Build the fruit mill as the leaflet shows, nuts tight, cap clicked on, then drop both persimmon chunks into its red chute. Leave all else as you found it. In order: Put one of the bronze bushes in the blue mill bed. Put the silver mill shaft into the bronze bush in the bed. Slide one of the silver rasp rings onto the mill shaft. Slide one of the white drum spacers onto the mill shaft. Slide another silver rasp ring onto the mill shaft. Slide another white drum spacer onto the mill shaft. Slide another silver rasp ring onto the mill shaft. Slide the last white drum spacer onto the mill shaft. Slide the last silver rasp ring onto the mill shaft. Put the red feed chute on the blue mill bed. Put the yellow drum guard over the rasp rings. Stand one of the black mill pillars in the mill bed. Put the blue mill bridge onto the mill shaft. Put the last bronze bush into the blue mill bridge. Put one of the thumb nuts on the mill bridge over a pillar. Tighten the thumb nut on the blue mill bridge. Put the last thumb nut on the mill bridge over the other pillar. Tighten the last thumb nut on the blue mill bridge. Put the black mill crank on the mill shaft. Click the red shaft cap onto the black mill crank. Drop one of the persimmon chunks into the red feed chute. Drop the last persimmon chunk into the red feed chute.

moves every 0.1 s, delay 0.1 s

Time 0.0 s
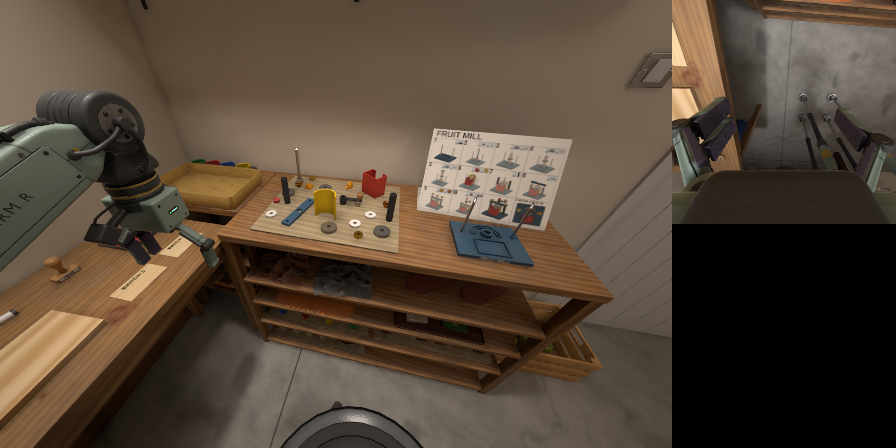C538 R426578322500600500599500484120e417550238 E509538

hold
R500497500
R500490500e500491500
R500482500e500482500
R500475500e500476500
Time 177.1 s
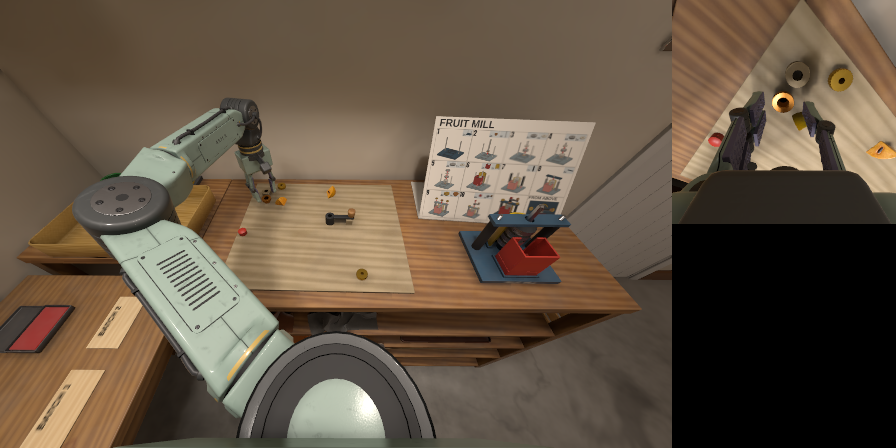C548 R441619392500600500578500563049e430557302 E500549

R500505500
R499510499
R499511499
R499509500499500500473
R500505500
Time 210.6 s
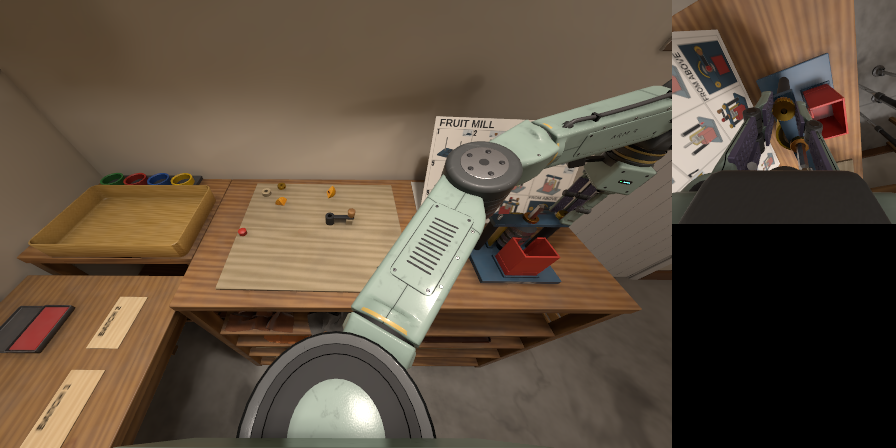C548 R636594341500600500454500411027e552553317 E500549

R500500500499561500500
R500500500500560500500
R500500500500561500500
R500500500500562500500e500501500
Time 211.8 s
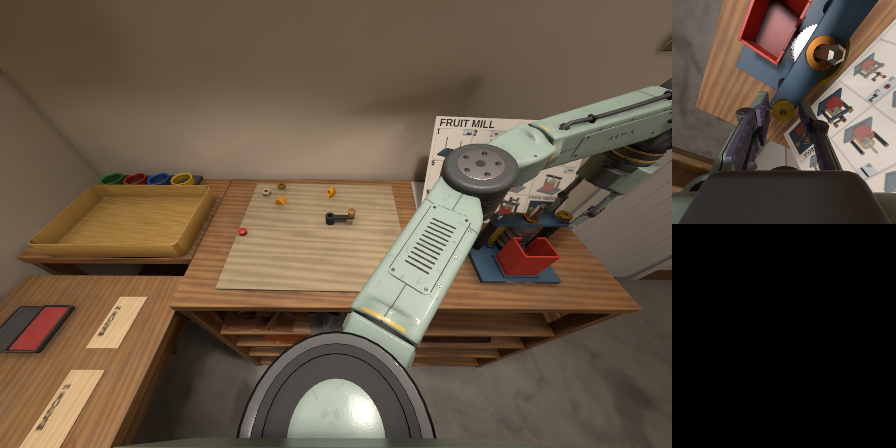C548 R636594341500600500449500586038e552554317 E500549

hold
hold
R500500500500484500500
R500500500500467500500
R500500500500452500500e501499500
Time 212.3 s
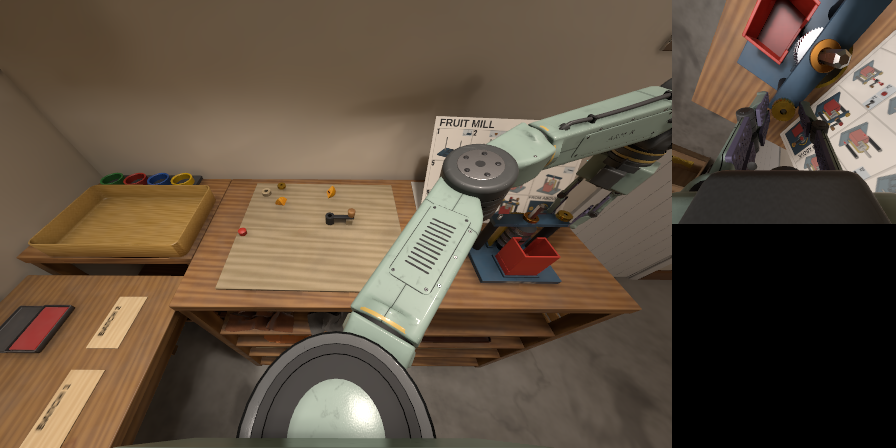C548 R636594341500600500436500577038e552554317 E500549

R500500500500445500500
R500500500500440500500e500496499
R500500499500439500500
R500500500500438500500
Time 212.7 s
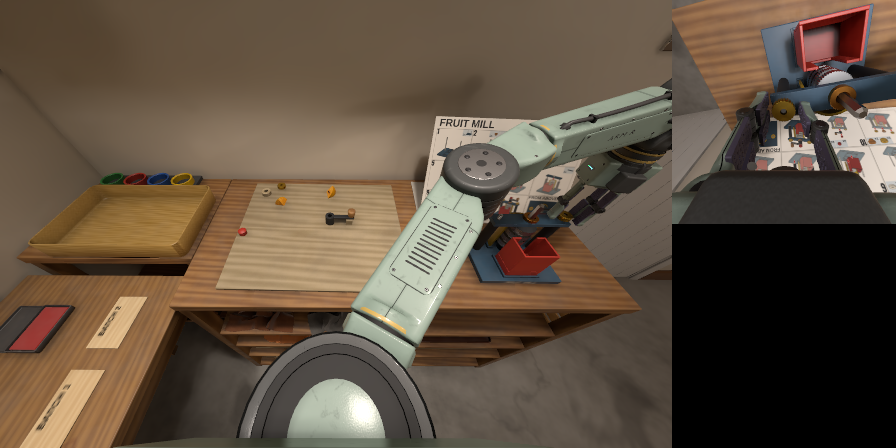C548 R636594341500600500400500509038e552554317 E500549

R500500499500440500500e500498500
R500501500500439500500
R500500500500439500500e500496499
R500500500500439500500
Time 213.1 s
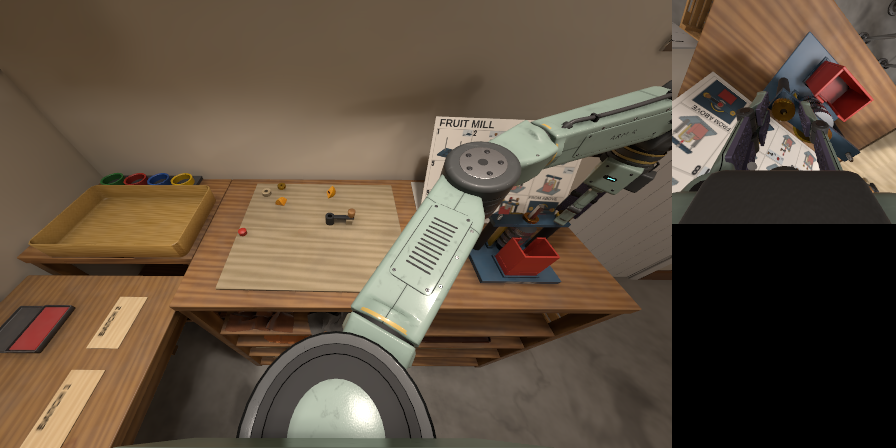C548 R636594341500600500429500429038e551553317 E500549

R500499500500439500500
R500500500500439500500e500497499
R500500500500439500500
R501500500500438500500
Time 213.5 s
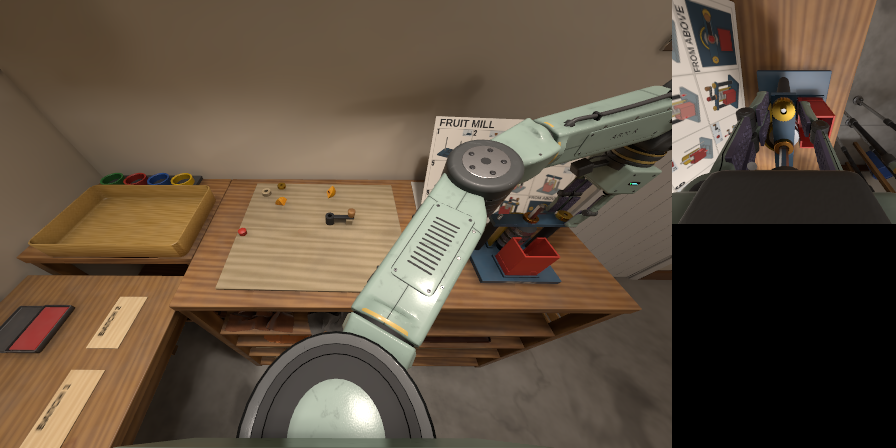C548 R636594341500600500510500400038e552552317 E500549

R501500500500440500500e500497498
R500501500500440500500
R500499500500440500500
R500500501500440500500e499498499
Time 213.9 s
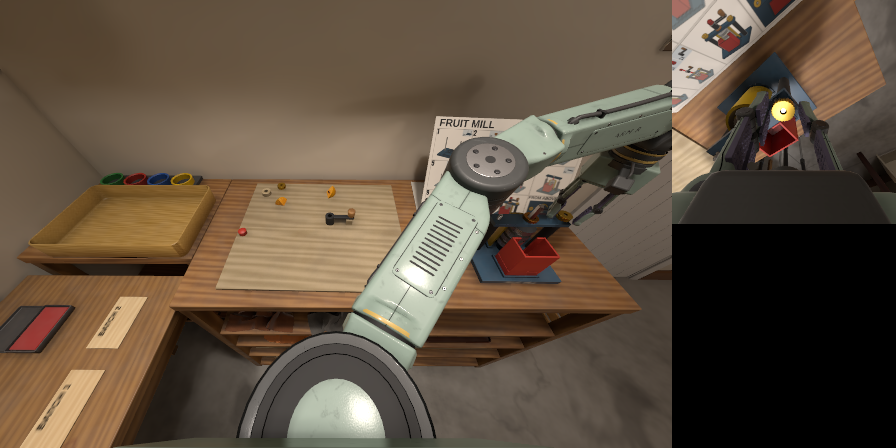C548 R636594341500600500582500443038e552551316 E500549

R500500501500439500500
R500500500500440500500
R500500500500439500500e499496499
R500500500500439500500
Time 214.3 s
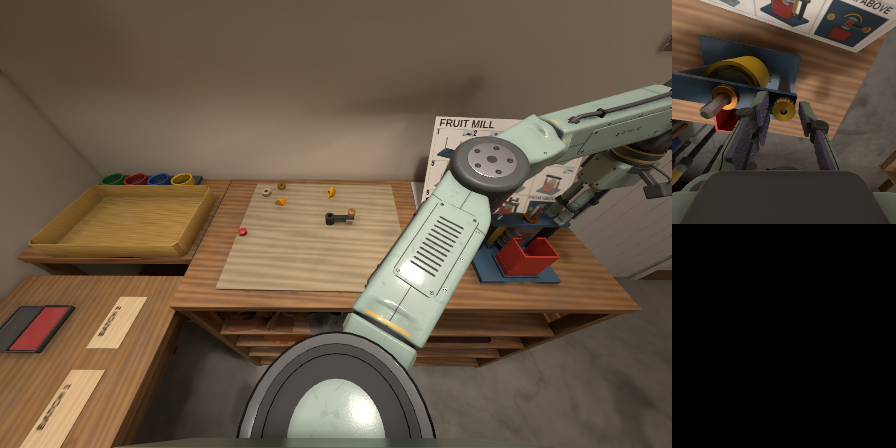C548 R637594341500600500597500526038e552551316 E500549

R500499500500438500500
R500500500500440500500e498495498
R500501501500443500482
R500500500501462500500
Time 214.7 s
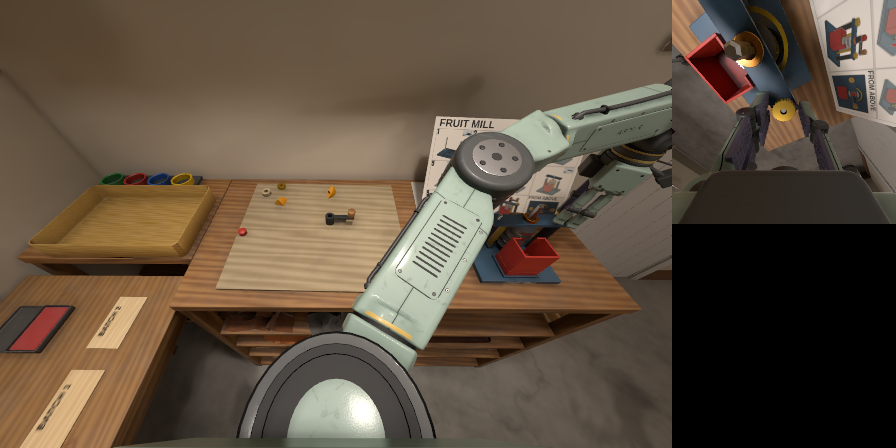C548 R636594341500600500541500591038e551549315 E500549

R500500500500481500500
hold
hold
hold
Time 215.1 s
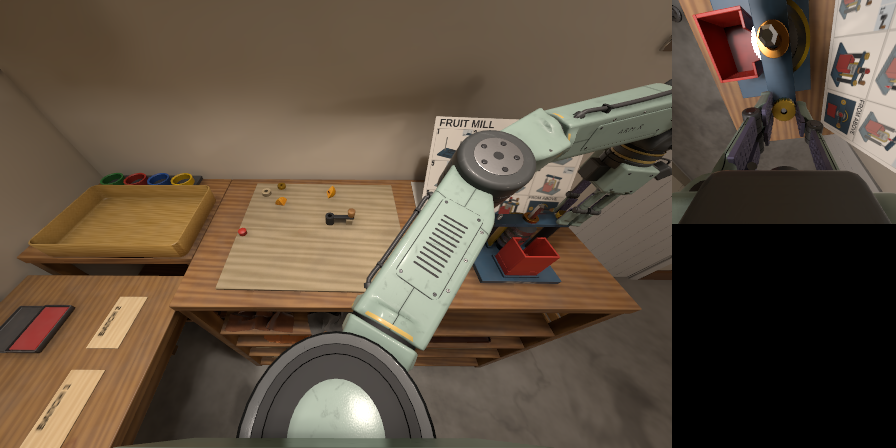C548 R637594341500600500516500599028e551548315 E500549

hold
R499500501500500500490
hold
hold
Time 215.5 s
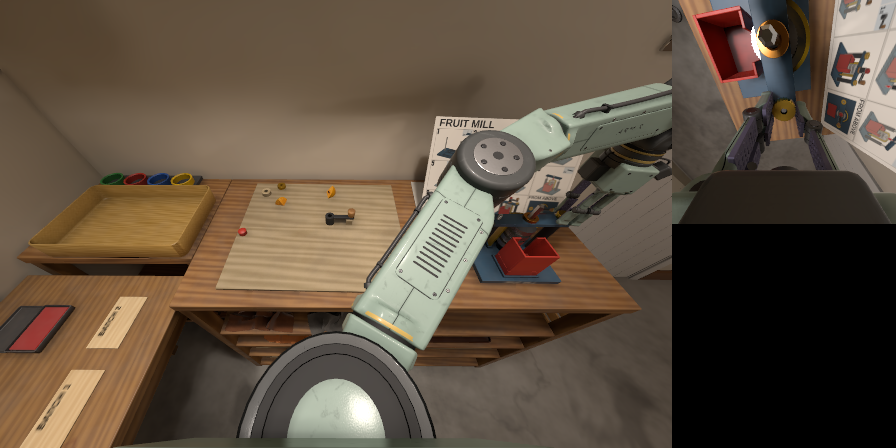C548 R636594341500600500516500599027e551548315 E500549

R500500500500516500500
R500500500500533500500
R500500500500548500500e500501500
R500500501500556500500
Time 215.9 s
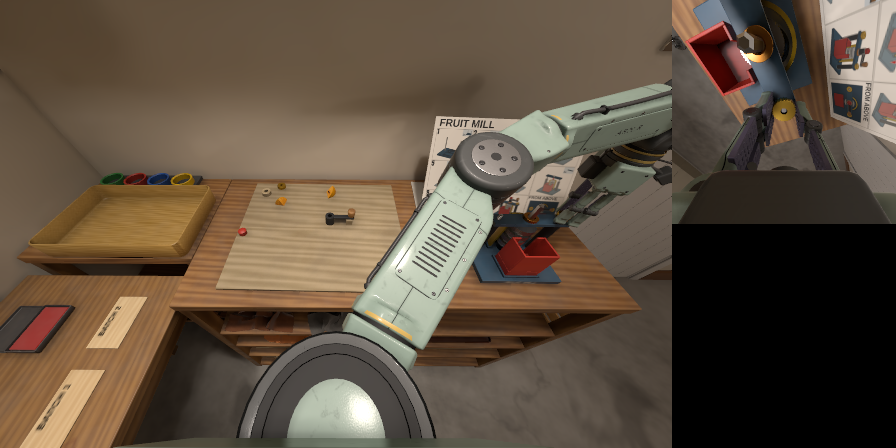C548 R636594341500600500545500589027e551549316 E500549

R500500501500560500500
R500500501500560500500e500502500
R500500501500561500500
R500500500500560500500
